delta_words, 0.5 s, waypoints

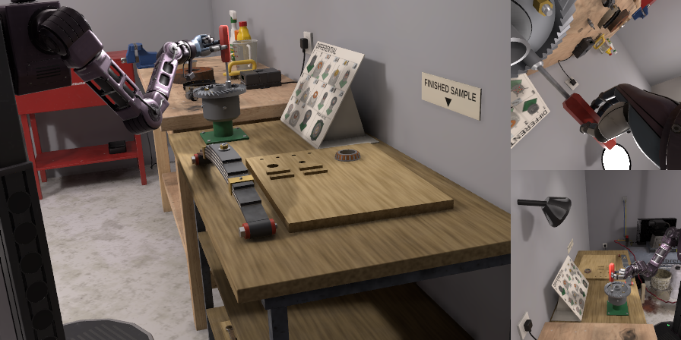R -121 221 2017, 97 -13 19, -18 5 98, 21, tips 19 21 105, 22 55 106, 3 54 105, -9 37 47, -19 35 42. Base. Camera 514, -2 31 95, 100 7 0

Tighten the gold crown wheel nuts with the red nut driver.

R right 1 up 1 near 2 ccw 8 close 15t504551461i494475489m502476487r500500500l500500500 B500500500
